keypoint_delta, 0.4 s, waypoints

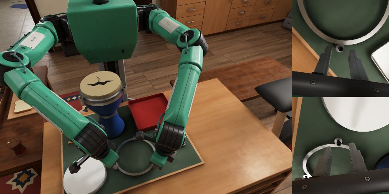R -158 679 380, 9 98 18, -79 -4 61, 32. L 19 701 395, -18 97 15, 47 -5 88, 32. Base. Camera 753, -3 68 74, 100 4 0

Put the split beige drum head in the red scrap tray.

R475370480489503507470504466 L505427508506501495502500498 B500500500
